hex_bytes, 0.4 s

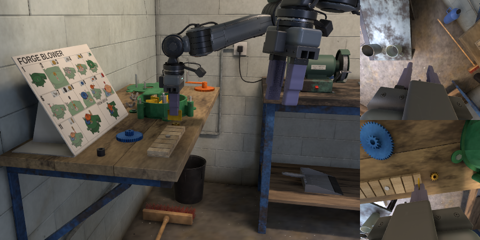R -19 299 1093, 0 100 1, 17 -1 98, 2. L 187 145 635, -11 99 -5, -38 0 92, 39. Base. Camera 1217, 0 29 96, 100 0 0

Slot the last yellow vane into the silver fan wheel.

8C2C1566F812812601FFF800800800800800800958800800800
